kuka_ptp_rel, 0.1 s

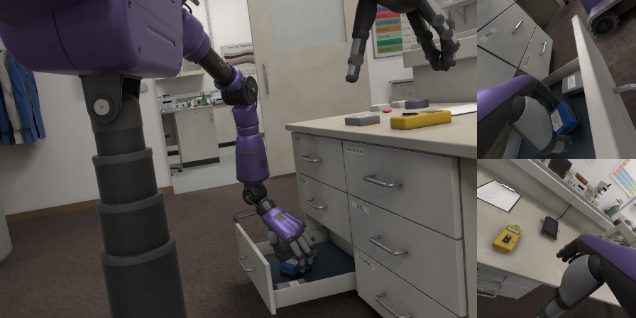R joints 108 6 -94 108 -117 92 -77, 652 118 798, 0 0 -100, 100 0 0, 168, tips 26 -19 216, 37 182 218, 7 183 219, -22 184 213, -49 181 180. L joints 50 55 -146 58 -102 -46 171, 372 769 57, 14 13 -98, -67 74 0, 94, tips 26 -22 218, 37 -142 220, 7 -142 219, -22 -142 213, -48 -145 191. Torso joints 333. Camera 330 -869 780, -7 99 -15, 99 5 -14

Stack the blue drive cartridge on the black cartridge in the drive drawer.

R: PTP_REL {A1 0.01, A2 0.03, A3 0.01, A4 0.05, A5 -0.01, A6 0.00, A7 0.02}
L: PTP_REL {A1 1.10, A2 0.98, A3 -0.16, A4 1.62, A5 -0.31, A6 0.51, A7 -0.68}
L: GRIP(93.2)
